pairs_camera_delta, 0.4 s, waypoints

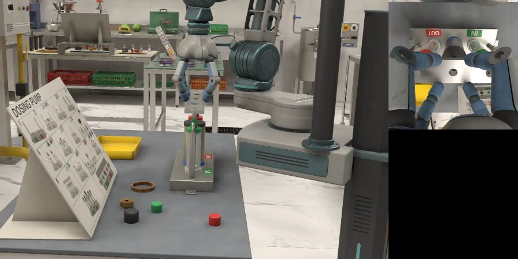R 6 -95 1394, -3 97 24, -73 15 -67, 57, tips 0 -38 155, 38 0 156, 0 38 157, -38 0 156. Base. Camera 463, 3 -97 -24

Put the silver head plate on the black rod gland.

position x=-2 y=+6 z=+1 rotation rx=+0.0 ry=-0.1 rz=+0.0 grip=-16 thumb thumb_x=+0 thumb_y=+25 thumb_z=-10 index index_x=-39 index_y=+0 index_z=-20 middle middle_x=+0 middle_y=-39 middle_z=-20 ring ring_x=+39 ring_y=+0 ring_z=-20 | base forward=+0 left=+0 turn_left=+0.0
